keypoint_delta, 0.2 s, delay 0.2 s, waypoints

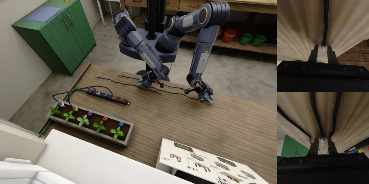R -35 756 563, -63 74 22, -33 0 -94, 24. L 416 756 404, 64 74 -22, 33 -1 94, 24. Base. Camera 776, -5 84 54, 100 6 0

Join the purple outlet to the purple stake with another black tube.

R500507501500501497501501497 L500505500500501500500500500 B500501500
